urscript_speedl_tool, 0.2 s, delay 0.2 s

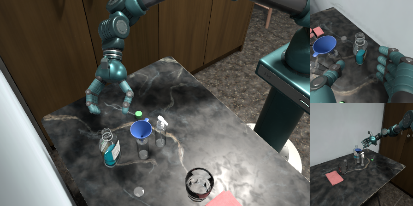R -150 708 562, -5 56 -83, -100 0 6, 72, tips 0 -46 144, 35 44 147, 12 44 146, -12 44 147, -35 44 146. Camera 862, -1 77 63, 100 2 0

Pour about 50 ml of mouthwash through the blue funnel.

speedl(in_tool([-0.027, 0.000, 0.149, 0.01, 0.00, 0.00]), a=5)
rq_move(110)
set_thumb([0.000, 0.000, 0.000])
set_index([0.000, 0.000, 0.000])
set_middle([0.000, 0.000, 0.000])
set_ring([0.000, 0.000, 0.000])
set_little([0.000, 0.000, 0.000])
